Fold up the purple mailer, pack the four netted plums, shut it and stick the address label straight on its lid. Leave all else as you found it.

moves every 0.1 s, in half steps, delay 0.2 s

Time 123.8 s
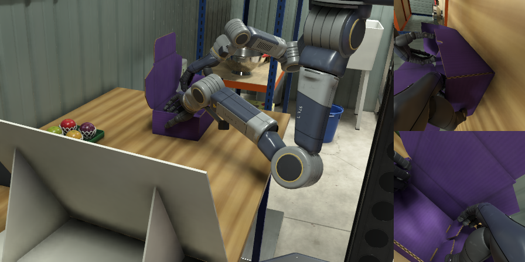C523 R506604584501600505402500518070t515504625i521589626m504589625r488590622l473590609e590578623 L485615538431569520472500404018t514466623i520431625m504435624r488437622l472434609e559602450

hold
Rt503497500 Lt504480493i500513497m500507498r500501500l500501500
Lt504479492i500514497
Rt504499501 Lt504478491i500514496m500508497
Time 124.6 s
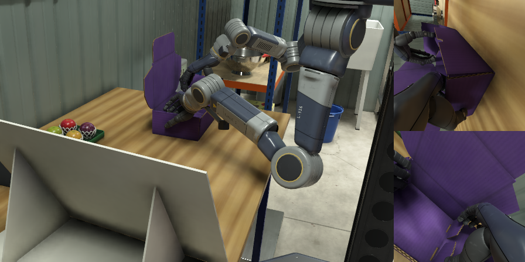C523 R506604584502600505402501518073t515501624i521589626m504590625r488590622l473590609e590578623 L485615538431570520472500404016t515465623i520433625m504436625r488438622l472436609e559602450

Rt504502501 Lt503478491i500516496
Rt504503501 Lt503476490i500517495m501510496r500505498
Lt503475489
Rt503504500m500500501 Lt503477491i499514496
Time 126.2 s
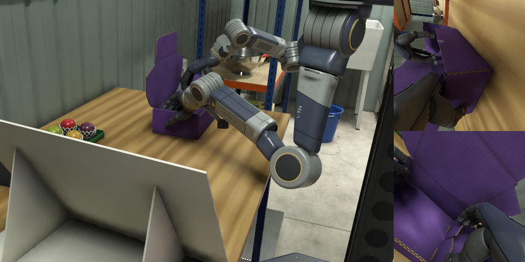C523 R506604584501600505402500518066t515507625i521589626m504588626r488590622l473590609e590578623 L485614537431570520472500404004t516460622i521442624m504441624r488441621l472440609e558601449

Rt503498500 L503526501t502490497i500501500m500504499
R502518499t502497500 L501528502t504491497m500504498
R502520499t502496500 L498530501i501500500r500502499
Rt502496500 L494546502t505491497i500499500m500503499
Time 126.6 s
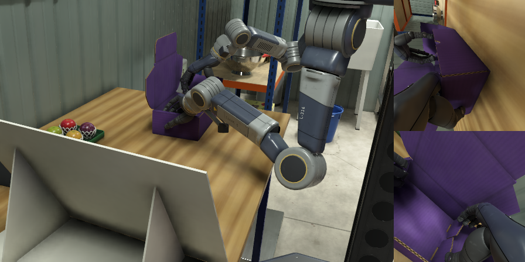C523 R506604584501600505402500518066t516508625i521589626m504589626r488590622l473590609e590578623 L485617537431569521472500404005t512461622i520441624m504441624r488441621l472440609e561602450

R504522500t502495500 L493558503t504491497i500502499m500501500r499500500
Rt502494500 L492556501
Rt502492500
Lm500502500r501500500l500501500
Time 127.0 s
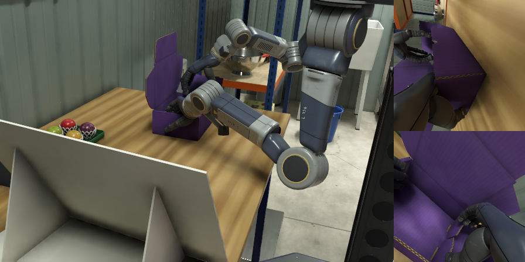C523 R507604584501600505402500518065t516509625i521589626m504590626r488590622l473590609e591578622 L485619537432571520473502404007t512463623i521441624m504442624r488441621l472440609e562602451

Rt501491499
Rt501491499 L487538501t505483494i500505498m501504498r501501500
Rt501490499 L489514500t507472487i500511496m501507497r500503499
R500520500t501490500 L492498501t507468484i499514495m501509496r500504499l501502500
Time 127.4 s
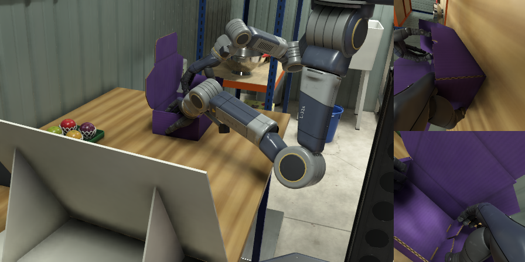C523 R507604584501600505402500519066t516508624i521589626m504589625r488590622l473590609e590578622 L486620537435574519474502403006t512463623i521442624m504442625r488441621l472441609e560602451

R502518499 L494492500
Rt501492500m500504501 L494488500505504513500t505473488i499511496m500508497r500503499
Rm500506501 Lt503481492i500507497m500506498r500502499
Rm500507501 L497490499t501489496i500504499m500503499r500501500
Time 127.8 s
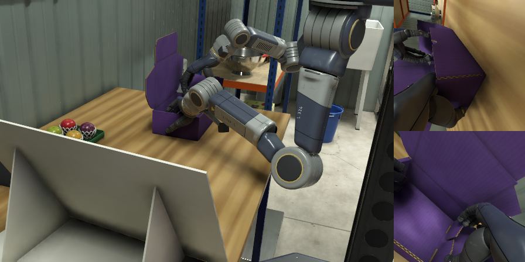C523 R506604584502600505402501518068t515504624i521589626m504586625r488590622l473590609e590578623 L486619537434573518473499404004t514461623i520442624m505442625r488441621l472441609e559602450

Rt501493500m500508502e510502503 Lt499498499i500501500m500501500l499500500
R506516498t501493500 L497494497t499500500i499500500m500499500r500499500l500499500
Rt501493500m500507501 L497494497t498501500i500498500m500498500r500498500l500498500
L501482497t499499499i500500499m500500499r500499500l500499500
